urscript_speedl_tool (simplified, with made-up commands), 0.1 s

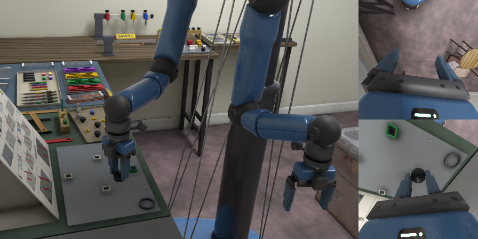R -131 726 1049, 3 100 3, 80 -1 -61, 37. L 387 666 867, 0 100 0, 99 0 15, 94. Base. Camera 1604, 3 45 89, 100 -7 0

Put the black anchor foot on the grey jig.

right: speedl(in_tool([-0.002, 0.212, 0.034, 0.00, 0.14, 0.00]), a=5)
right: rq_move(170)
left: speedl(in_tool([0.000, 0.000, 0.000, 0.00, 0.00, 0.00]), a=5)
left: rq_move(0)
set_base([0.000, 0.000, 0.00])
